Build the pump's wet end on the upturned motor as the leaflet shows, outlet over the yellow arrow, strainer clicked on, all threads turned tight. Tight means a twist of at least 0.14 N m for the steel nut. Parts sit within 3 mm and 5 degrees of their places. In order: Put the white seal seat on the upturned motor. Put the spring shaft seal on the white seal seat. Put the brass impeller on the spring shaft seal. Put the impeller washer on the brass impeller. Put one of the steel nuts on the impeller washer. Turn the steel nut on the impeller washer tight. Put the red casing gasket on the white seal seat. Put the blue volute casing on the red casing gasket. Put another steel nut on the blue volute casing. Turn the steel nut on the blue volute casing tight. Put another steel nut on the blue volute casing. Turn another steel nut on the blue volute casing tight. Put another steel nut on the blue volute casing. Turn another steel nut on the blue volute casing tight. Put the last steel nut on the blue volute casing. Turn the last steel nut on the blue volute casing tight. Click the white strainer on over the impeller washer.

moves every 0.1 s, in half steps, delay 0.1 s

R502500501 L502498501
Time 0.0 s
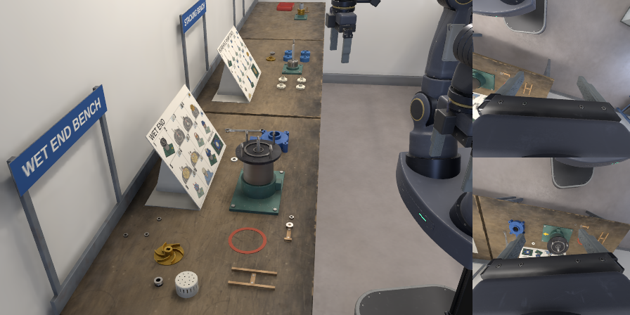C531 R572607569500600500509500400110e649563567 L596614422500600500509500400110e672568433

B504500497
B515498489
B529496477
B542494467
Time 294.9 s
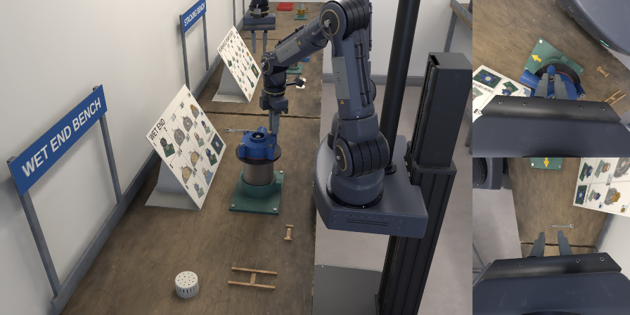C531 R516624635500600499400500503025e593567622 L525668567500600500522500402012e560566512

L503500497500620500500
L503500497498622499500
L503500497498620499500
L503500497500618500500e477506487
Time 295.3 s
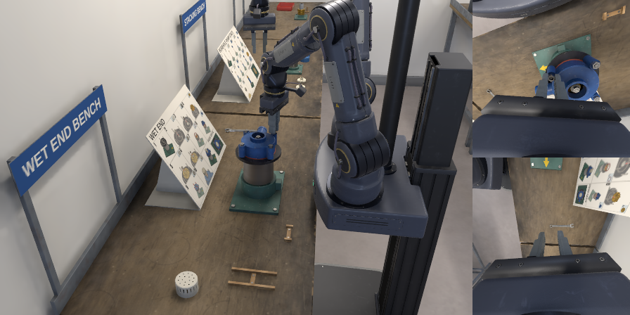C531 R516624635500600499400500503025e593567622 L525668567500600500438500421012e553566508

L501500496500620500500
L501500496500620500500
L501500496500620500500
L501500496500622500500
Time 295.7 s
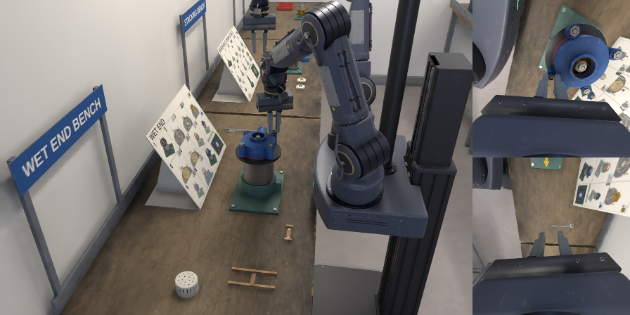C531 R516624636500600499400500503025e593567622 L525668567500600500400500495012e548568505

L501500496499614502500
L501500496499586502500
L501500496499558502500
L501500496500544500500
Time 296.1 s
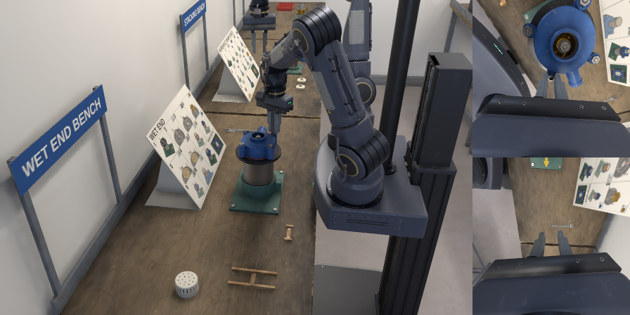C531 R516624635500600499400500503025e593567622 L525668567500600500426499567012e543570502

L501500496500538500500
L501500496500538500500
L501500496499544502500
L501500496497572500500
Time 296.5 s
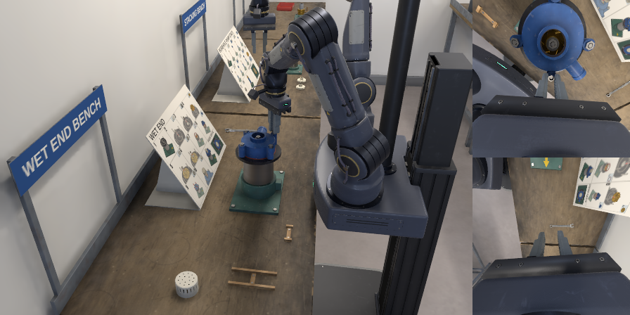C531 R516624635500600499400500503025e593567622 L525668567500600501450499587012e541570501

L500500497498600499500
L500500497500616500500e476512491
L500500497500612500509
L500500497500572500500
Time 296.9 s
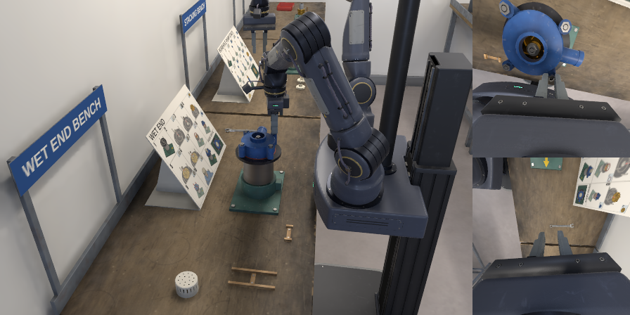C531 R516624635500600499400500503025e593567622 L525668567500600500513500599012e537573499

L500500497500528500500
hold
hold
hold
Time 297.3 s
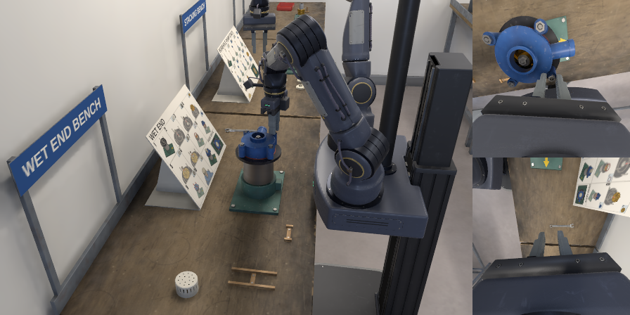C531 R516624635500600499400500503025e593567622 L525668567500600500545500589021e534574498

hold
hold
L501498498502450501500
L501498498502402501500
L503498500500380500500
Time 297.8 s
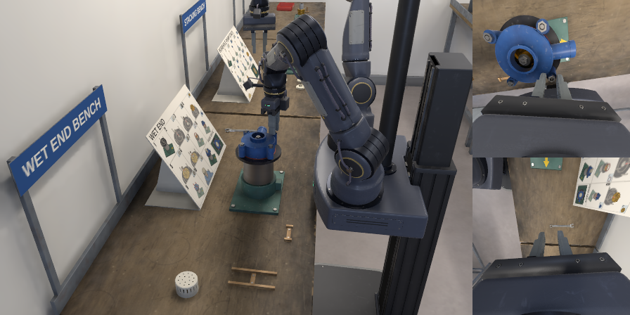C531 R516624635500600500400500503025e593567622 L525668567500600500533500594021e535573498

L503498497500382500500
L501498498500380500500
L501500498500380500500
L501500498500382500500
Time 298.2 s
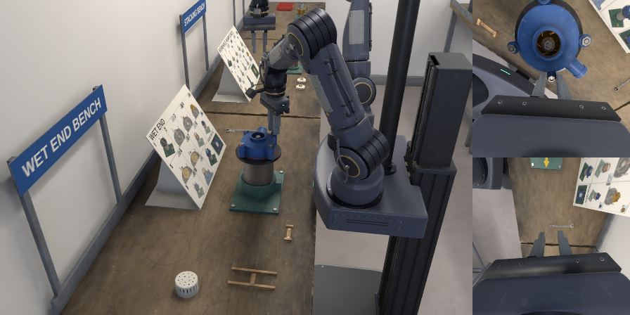C531 R516624635500600500400500503025e593567622 L525668567500600500449500586021e541570501

L501498498500382500500
L503498497500380500500
L501498498500380500500
L501500498500380500500e533490520
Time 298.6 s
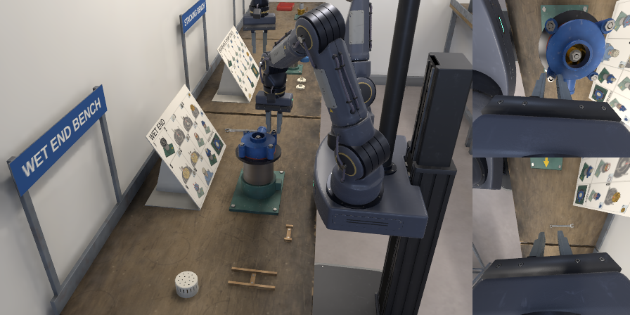C531 R516624635500600500400500503025e593567622 L525668567500600500401500516021e547568504

L501500498500382500500
L503498497500380500500
L503498497500380500500
L501500498499382502500
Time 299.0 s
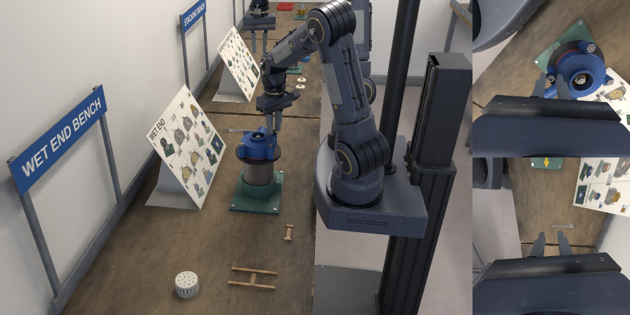C531 R516624635500600500400500503025e593567622 L525668567500600500425500434021e553567508

L501500498499382502500
L501498498502382501500
L501498498502380501500
L503500497500380500500
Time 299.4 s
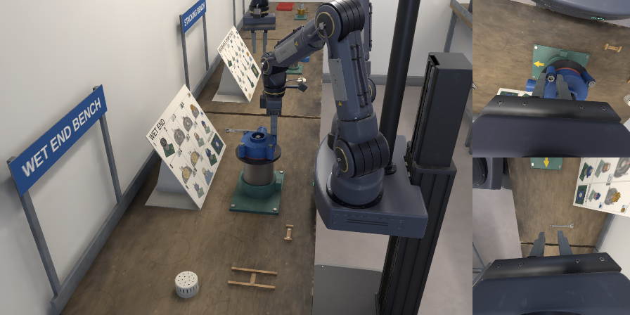C531 R516624635500600499400500503025e593567622 L525668567500600500502500400021e559566511

L503500497500382500500
L501498498500382500500
L501498498502380501500
L501498498502382501500e540504530
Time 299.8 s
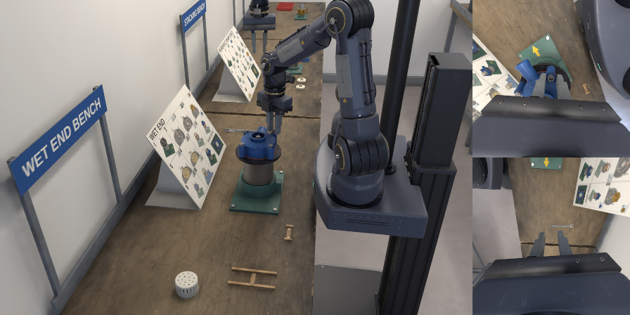C531 R516624635500600500400500503025e593567622 L525668567500600500578500437021e565566516

L503500497500388500488
L501500498500430500500
L501500498500472500500
hold
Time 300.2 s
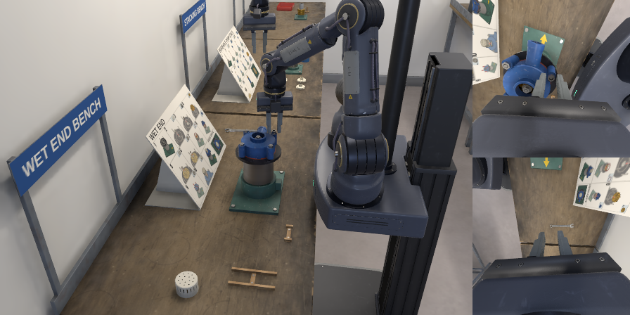C531 R516624635500600499400500503025e593567622 L525668567500600500600500505021e572567522

hold
hold
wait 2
L501498496500548500500
L501498496500596500500
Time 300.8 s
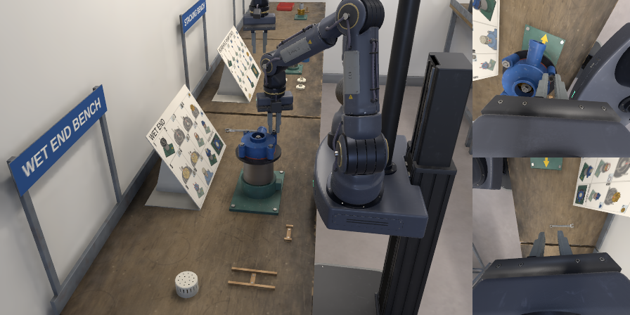C531 R516624635500600499400500503025e593567622 L525668567500600500600500507012e572567522

L501498496500620500500
L501498496500618500500
L501498496500620500500
L501498496500620500500
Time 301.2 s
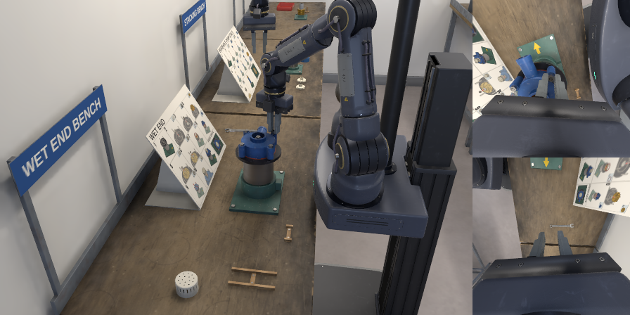C531 R516624636500600499400500503025e593567622 L525668567500600500577500436012e565566516

L501498496500622500500
L501498496500622500500
L501498496500618500500
L501498496500618500500
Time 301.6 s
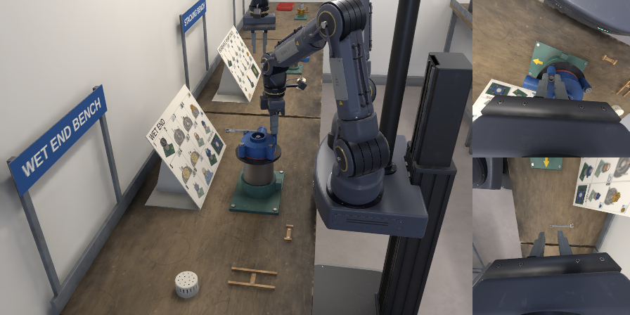C531 R516624636500600499400500503025e593567622 L525669567500600500499500400012e558566511

L501498496500618500500
L501498496499618502500
L501498496499620502500
L501498496500620500500e478506489
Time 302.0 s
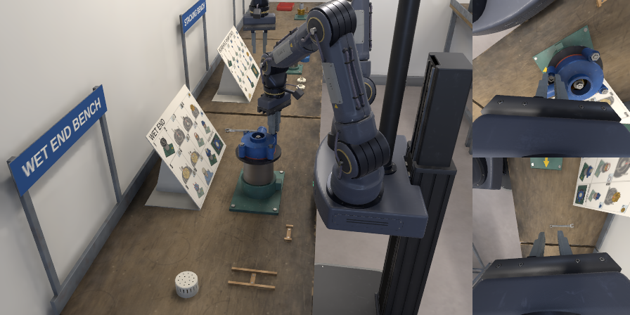C531 R516624635500600499400500503025e593567622 L525669567500600501423500436012e552567507

L501498496498620499500
L501498496499620502500
L501498496499620502500
L501498496500622500500
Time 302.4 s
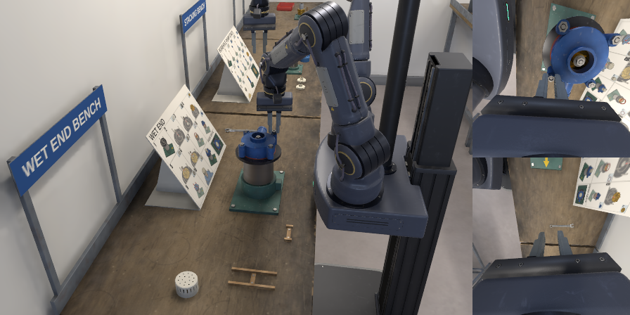C531 R516624635500600499400500503025e593567622 L525669567500600500401500517012e547568504

L501498496500622500500
L501498496499618502500
L501500496499618502500
L501500496500618500500
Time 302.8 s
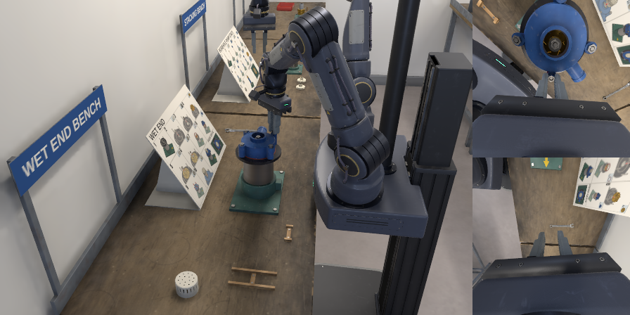C531 R516624635500600499400500503025e593567622 L525669567500600500451500587012e541570501

L501500496500618500500
L500500497500614500510
L500498497500572500509
hold
